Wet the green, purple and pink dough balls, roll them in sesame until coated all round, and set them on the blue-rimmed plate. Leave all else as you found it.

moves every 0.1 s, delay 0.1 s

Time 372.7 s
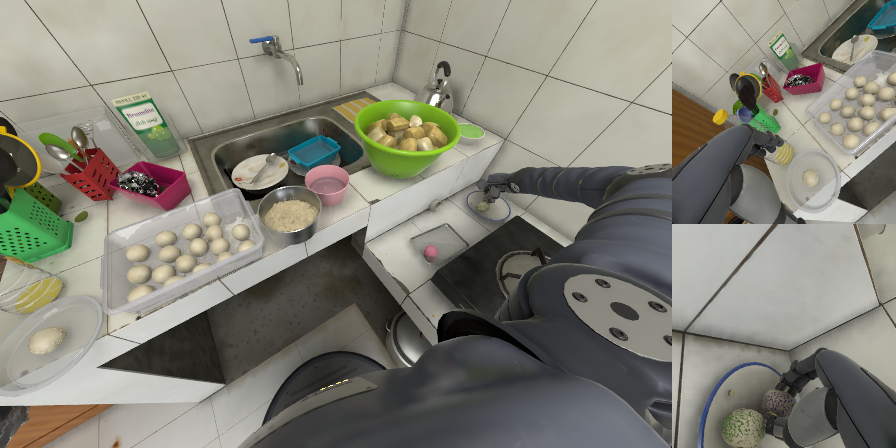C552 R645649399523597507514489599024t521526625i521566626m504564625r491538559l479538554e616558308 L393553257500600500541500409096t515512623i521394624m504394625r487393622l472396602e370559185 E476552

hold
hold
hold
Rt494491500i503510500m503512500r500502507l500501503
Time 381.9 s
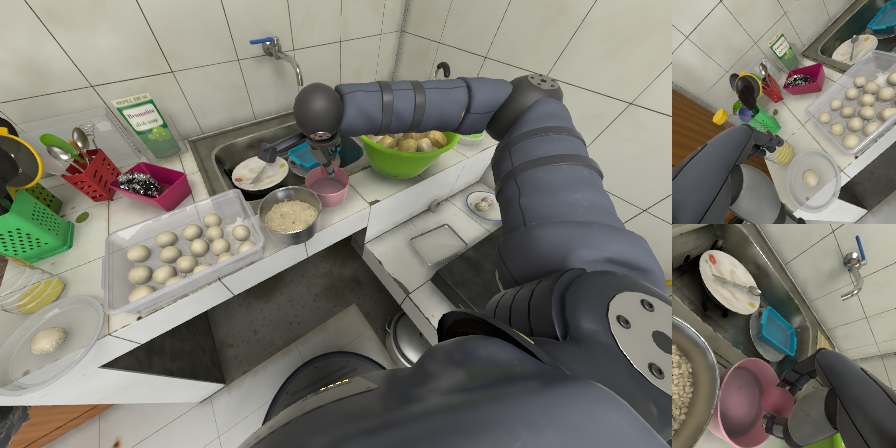C552 R497586361532594513463500593027t521526625i521567626m504567626r490537559l479538554e572541337 L393553257500600500541500409096t515512623i521394624m504394625r487393622l472396602e370560186 E476552

R503530503504500491500
R503531502504500491500
R503528500502500494500e491507502
R502523500501500497500e494506501
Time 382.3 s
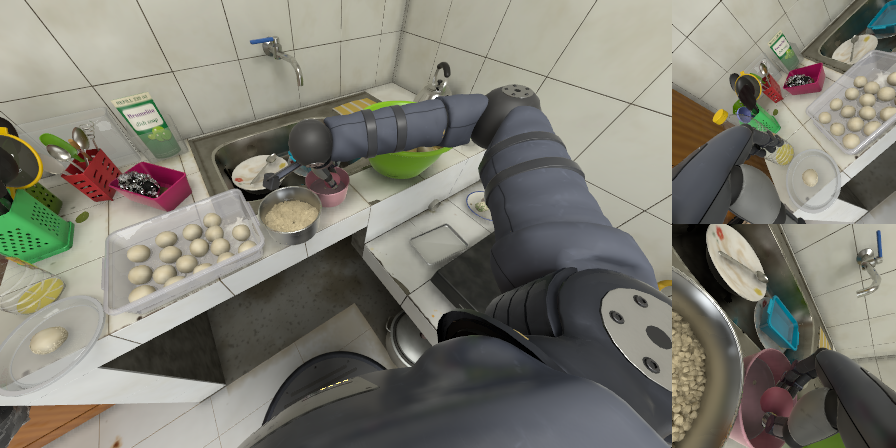C552 R499598363544588518463500593027t521526625i521567626m504567626r490537559l479538554e568546339 L394553257500600500541500409096t515512623i521394624m504394625r487393622l472396602e370560186 E476552

R501514501 Le500501502
R500509500500500501500
R499503499497500507500
R499499499494499513500
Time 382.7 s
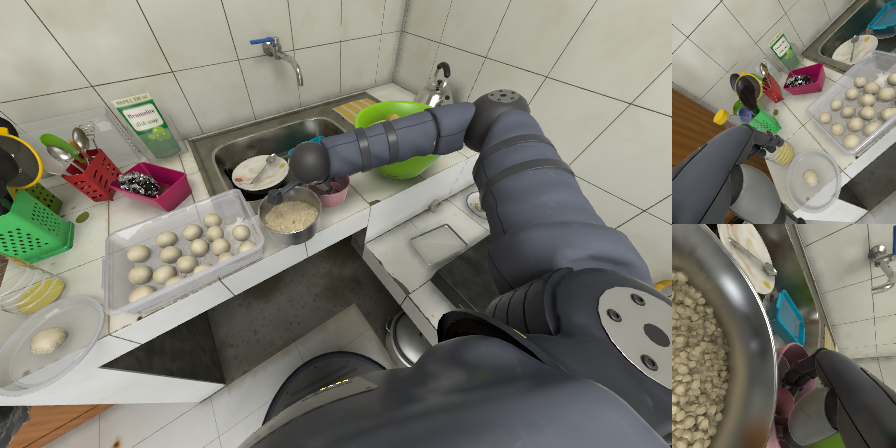C552 R499605363546587519463499593027t521526625i521567626m504567626r490537559l479538554e566547339 L393553257500600500541500409096t515512623i521394624m504394625r487393622l472396602e370560186 E476552

R498496499493500516500
R497498498493500517500
R496499498494500516500
R496499498494500516500
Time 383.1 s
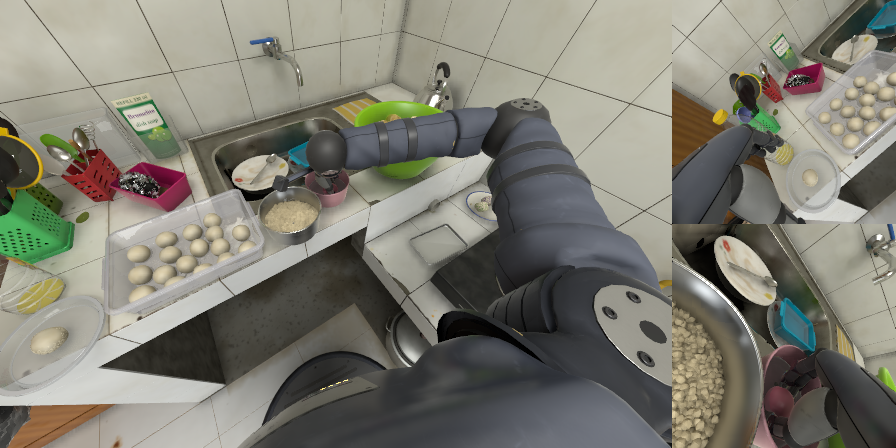C552 R497605362525596510462500593027t521526625i521567626m504567626r490537559l479538554e576550337 L393553257500600500541500409096t515512623i521394624m504394625r487393622l472396602e370560186 E476552

R496499498494500516500
R497499499493500516500
R497499499493500516500
R498500499494500515500
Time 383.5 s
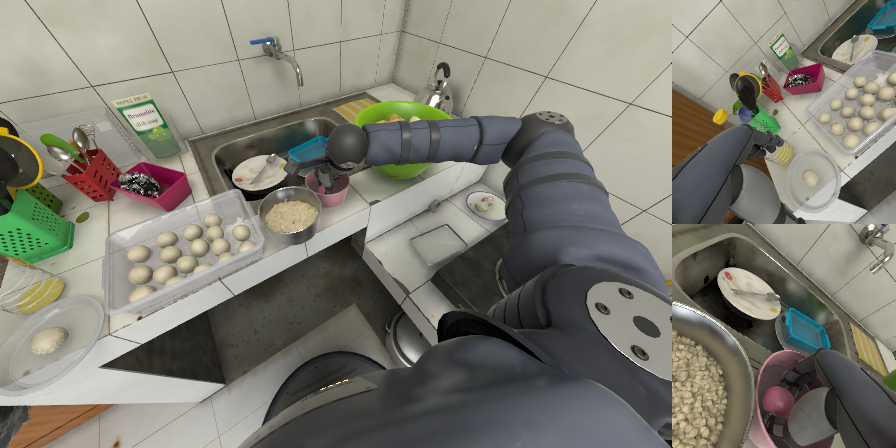C552 R495605361501600500462500593027t521526625i521567626m504567626r490537559l479538554e585553333 L393553257500600500541500409096t515512623i521394624m504394625r487393622l472396602e370560186 E476552

R499501499497500509500
R499500500499500503500
hold
R500500500
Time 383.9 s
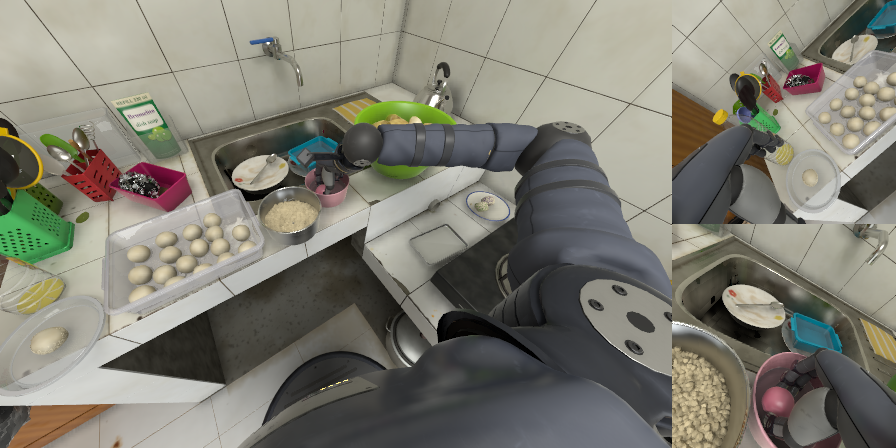C552 R493605360487599495462500593027t521526625i521567626m504567626r490537559l479538554e590555331 L393553257500600500541500409096t515512623i521394624m504394625r487393622l472396602e370560186 E476552

hold
hold
hold
hold
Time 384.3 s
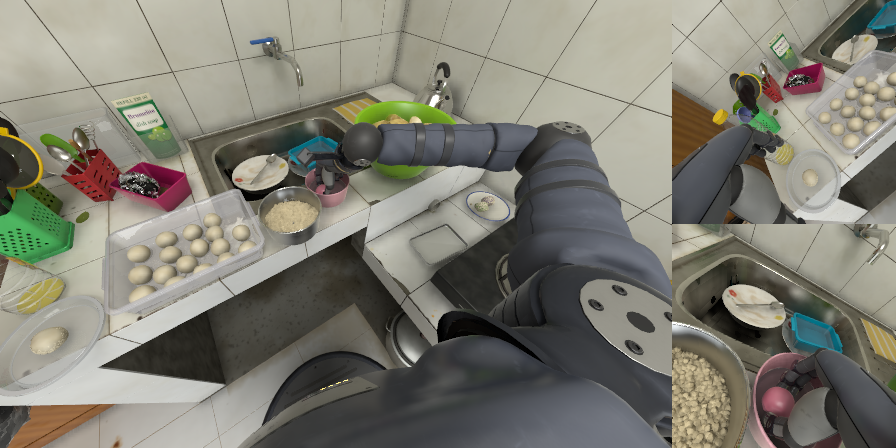C552 R493605360487599495462500593027t521526625i521567626m504567626r490537559l479538554e590555331 L393553257500600500541500409096t515512623i521394624m504394625r487393622l472396602e370560186 E476552

hold
hold
hold
hold
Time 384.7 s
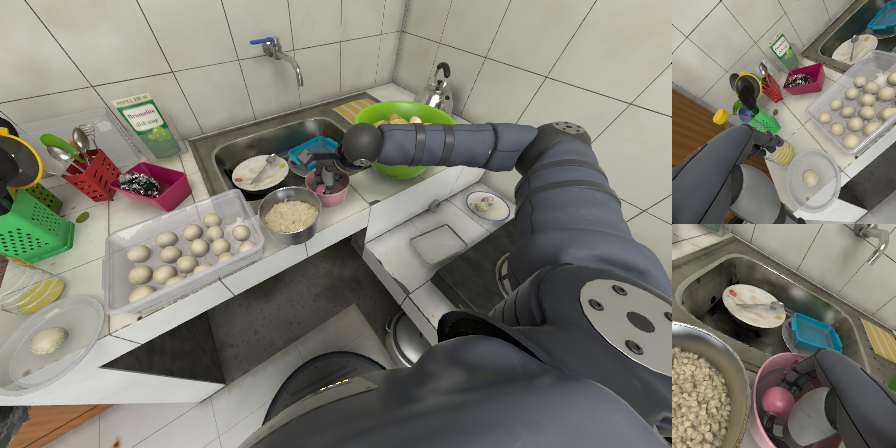C552 R493605360487599495462500593027t521526625i521567626m504567626r490537559l479538554e590555331 L393553257500600500541500409096t515512623i521394624m504394625r487393622l472396602e370560186 E476552

hold
hold
hold
hold
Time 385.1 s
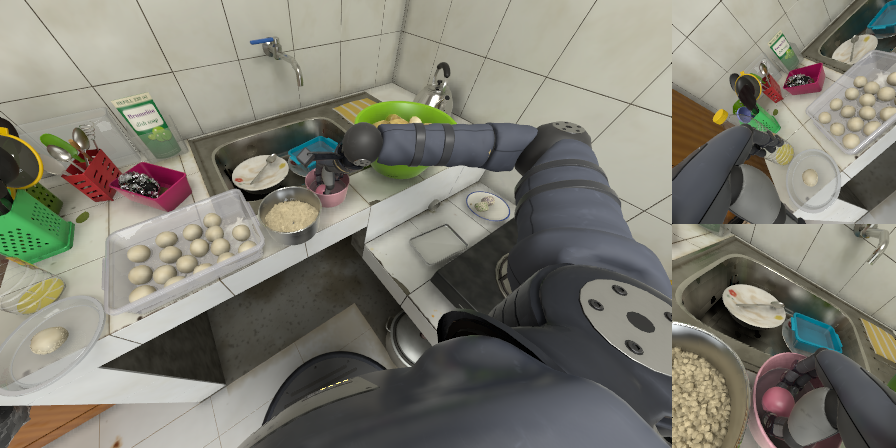C552 R493605360487599495462500593027t521526625i521567626m504567626r490537559l479538554e590555331 L393553257500600500541500409096t515512623i521394624m504394625r487393622l472396602e370560186 E476552

hold
hold
hold
hold
